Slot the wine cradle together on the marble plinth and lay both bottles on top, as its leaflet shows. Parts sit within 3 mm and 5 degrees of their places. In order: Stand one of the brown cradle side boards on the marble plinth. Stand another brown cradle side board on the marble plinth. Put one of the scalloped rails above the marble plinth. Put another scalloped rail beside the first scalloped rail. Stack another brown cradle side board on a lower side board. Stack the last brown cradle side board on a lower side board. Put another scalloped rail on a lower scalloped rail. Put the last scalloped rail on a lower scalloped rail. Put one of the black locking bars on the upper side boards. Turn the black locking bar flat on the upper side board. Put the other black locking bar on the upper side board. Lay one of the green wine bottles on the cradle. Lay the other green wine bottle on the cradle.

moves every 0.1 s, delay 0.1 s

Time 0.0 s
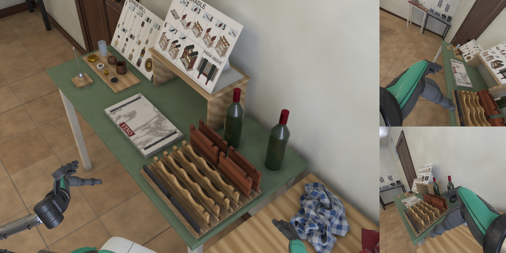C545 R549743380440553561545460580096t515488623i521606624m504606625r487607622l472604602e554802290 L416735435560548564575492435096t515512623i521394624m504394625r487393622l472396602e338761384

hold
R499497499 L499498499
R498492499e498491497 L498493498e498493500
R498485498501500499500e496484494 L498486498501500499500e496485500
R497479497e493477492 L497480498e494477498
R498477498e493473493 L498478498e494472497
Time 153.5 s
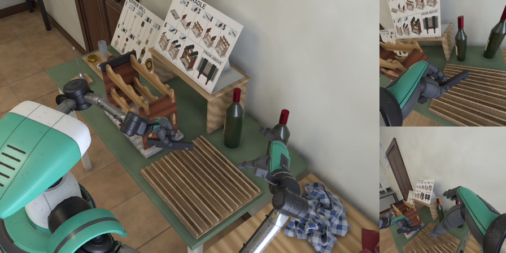C545 R537691422448553567554460574096t515488623i521606624m504606625r487607622l472604602e502738341 L478751486538592494475504403007t516465624i520442626m504444625r487447622l473446610e394728521

L489468540500480501500e486457501
L489468540500480500500e485459499
L488469540500480500500e484460496
L488470540500480500500t499483494i500511496m500503499e486464494
L489472539500480500500e489467492
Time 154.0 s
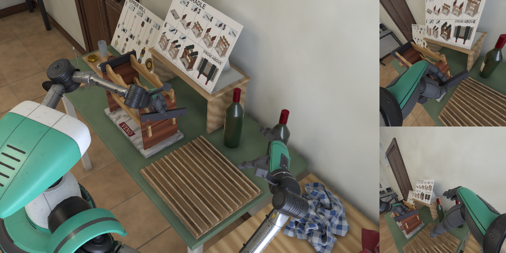C545 R537691422448553567554460574096t515488623i521606624m504606625r487607622l472604602e502738341 L473735508537593508511503401007t516465624i520442626m504444625r487447622l473446610e386707522

L489474539500480501500e491468490
L490476538500481501500e493470489
L491482535501483500500e496476489
L493490528501486500500e498483491
L494499521500489500500e499489494
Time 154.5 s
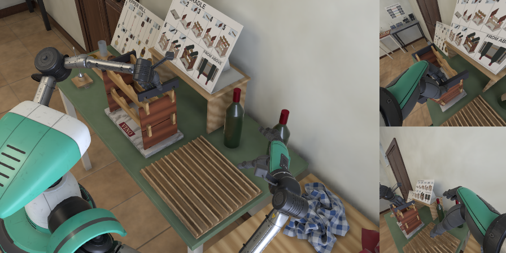C545 R537691422448553567554460574096t515488623i521606624m504606625r487607622l472604602e502738341 L467723528532593520544504410007t516465624i521442626m504444625r487447622l473446610e381691517

L497505512500494500500e500494497
L499508504
L499507500
hold
L500500500
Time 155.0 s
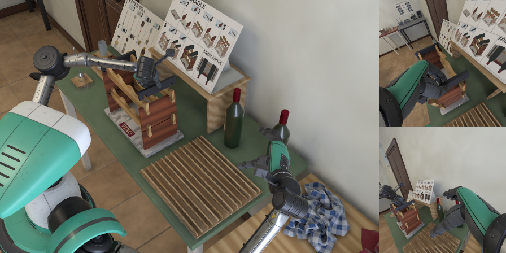C545 R537691422448553567554460574096t515488623i521606624m504606625r487607622l472604602e502738341 L466726533530593522550504414007t516465624i521442626m504444625r487447622l473446610e381689515

hold
hold
hold
L498505501503501501500
L496510502506502501500
L497513502
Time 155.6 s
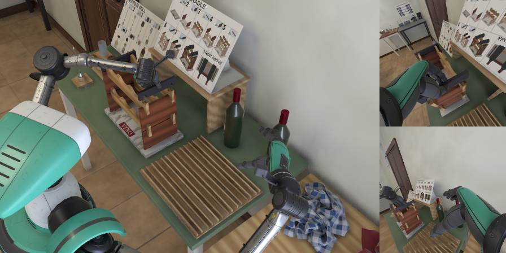C545 R537691422448553567554460574096t515488623i521606624m504606625r487607622l472604602e502738341 L466727533530592524549507413007t516465624i521442626m504444625r487447622l473446610e381689516

L498513501
L499511501
L500508500
L500506500
L500504500
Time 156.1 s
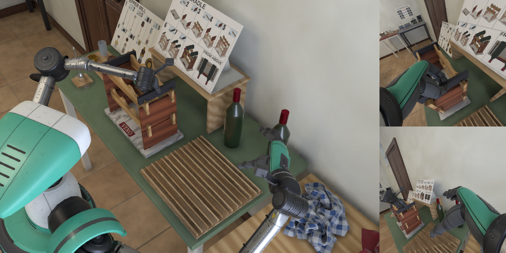C545 R537691422448553567554460574096t515488623i521606624m504606625r487607622l472604602e502738341 L465733534530592526549509413007t516465624i521442626m504444625r487447622l473446610e380691517

L500502500
L500502499
L500504499
L500505500
L500506500
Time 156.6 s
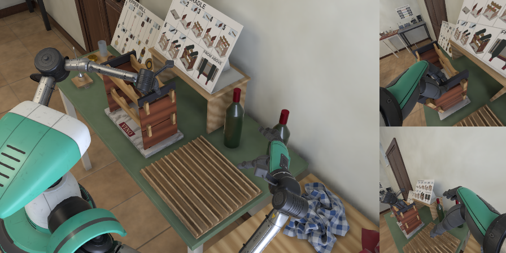C545 R537690422448553567554460574096t515488623i521606624m504606625r487607622l472604602e502738341 L465735534530592526549509413007t515465624i521442626m504444625r487447622l473446610e380692517

L500506500
L500505500
L500504500
hold
hold
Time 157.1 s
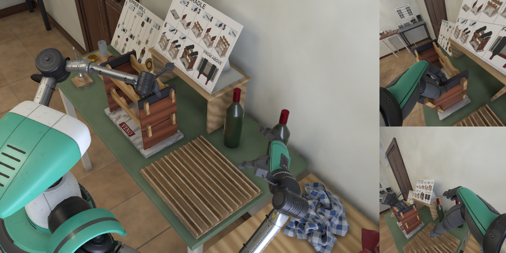C545 R537691422448553567554460574096t515488623i521606624m504606625r487607622l472604602e502738341 L465737534530592526549509413007t515465624i521442626m504444625r487447622l473446610e380693518

hold
Lt499487496i499508497m501502500r500502499
Lt500496499i500503499m500501500r500501500
L500500500t500501500i500499500m500499500r500499500l500499500
Lt500501500i500499500r500499500l500498500
L500499500t500502500i500498500m500498500r500498500l500497500
L500498500t500502500i500498500m500497500r500497500l500497500
L499494500501500500500t500505500i500495500m500494500r500493500l500494500
L499489501t500503500r500492500l500491500
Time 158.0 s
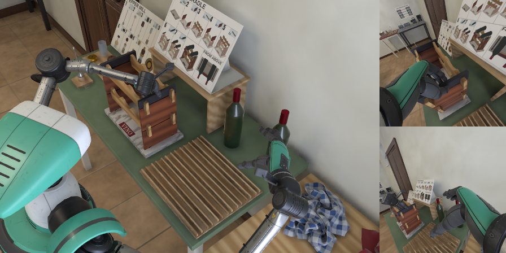C545 R537691422448553567554460574096t515488623i521606624m504606625r487607622l472604602e502738341 L465737534530592526549509413012t516468624i521440626m504441625r487444622l473443610e380693518

L498480502m500496500r500493500l500491500e497491496
L495474506t499500500
L489474514
L483478521
L482484523
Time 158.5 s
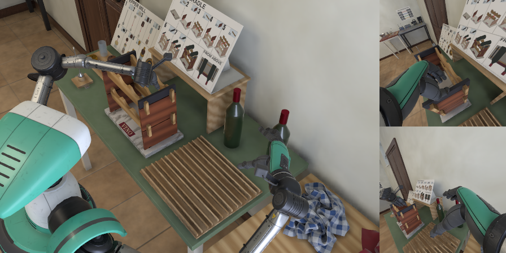C545 R537691421448553567554460574096t515488623i521606624m504606625r487607622l472604602e502738341 L463727537530592527548509413020t515471624i521435626m504436625r487436622l473433610e377690517

L484490520
L490494514
L494496508
hold
L499499501
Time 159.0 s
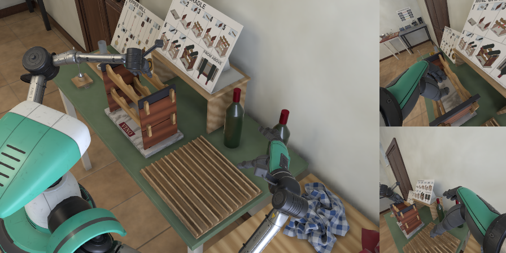C545 R537691422448553567554460574096t515488623i521606624m504606625r487607622l472604602e502738341 L456722546530592526549509413020t515471624i521435626m504436625r487435622l473433610e370691518

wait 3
R500499500
R499497501501500502500
R498495503502501505500
R496492505503501507500
R495489506503501509500
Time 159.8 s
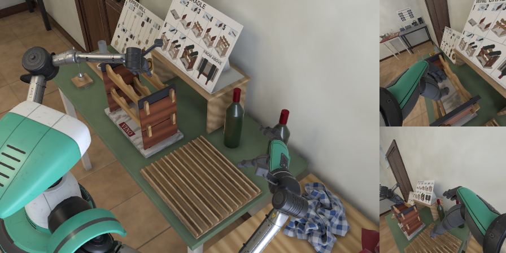C545 R537690422447551567555460573096t515488623i521606624m504606625r487607622l472604602e502738342 L456722546530592527549509413020t515471624i521435626m504436625r487435622l473433610e370691518

R495487507504501512500e500499499
R494484507505500515500e500499499
R494481508507500518500e500500499
R493479509507500520500e500501499 Le500496499
R493478509507500523500e499501499
